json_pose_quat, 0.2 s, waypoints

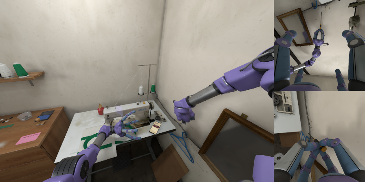R 539 -589 977, 25 -59 -77, -74 -63 24, 8, tips 0 -11 174, 18 -5 178, -6 17 177, -10 2 173. L 608 -169 947, -21 -96 20, 81 -29 -51, 195, tips 0 110 179, 110 0 179, 0 -110 179, -110 0 179. Camera 107 -26 1556, 84 -25 -48, -28 -96 0
{"right": {"position": [0.539, -0.589, 0.977], "rotation": [0.237, 0.870, -0.360, 0.240], "gripper": 0.008, "thumb": [0.000, -0.011, 0.174], "index": [0.018, -0.005, 0.178], "middle": [-0.006, 0.017, 0.177], "ring": [-0.010, 0.002, 0.173]}, "left": {"position": [0.608, -0.169, 0.947], "rotation": [0.305, 0.366, 0.514, -0.713], "gripper": 0.195, "thumb": [0.000, 0.110, 0.179], "index": [0.110, 0.000, 0.179], "middle": [0.000, -0.110, 0.179], "ring": [-0.110, 0.000, 0.179]}}

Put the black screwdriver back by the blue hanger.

{"right": {"position": [0.506, -0.587, 0.972], "rotation": [0.281, 0.870, -0.352, 0.200], "gripper": 0.000, "thumb": [0.000, -0.007, 0.172], "index": [0.001, 0.005, 0.168], "middle": [0.001, 0.001, 0.168], "ring": [-0.003, 0.000, 0.169]}}
